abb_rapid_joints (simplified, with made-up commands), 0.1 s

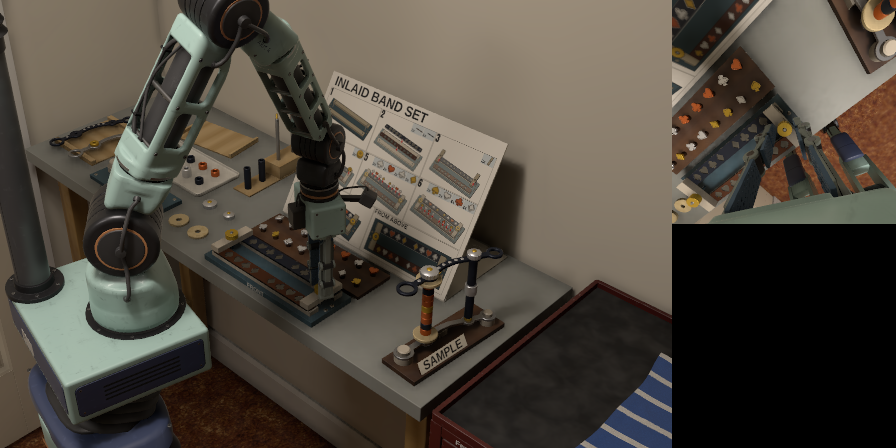R joints 27 22 33 134 -25 29 -141, 370 17 62, 1 0 -100, -22 -97 -1, 33. Torso joints 395. Base. Camera -340 -1125 1093, 45 69 -56, 84 -54 0
MoveAbsJ [27.2,22.1,33.0,134.2,-25.0,28.6,-141.2], v10, fine, tool0;
g_MoveTo 33.0;
Set_torso [394.7];
Set_base [0.0,0.0,0.0];

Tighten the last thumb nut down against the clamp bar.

MoveAbsJ [32.3,23.6,38.8,134.2,-29.5,29.8,-159.1], v300, fine, tool0;
Set_base [0.0,0.1,0.0];
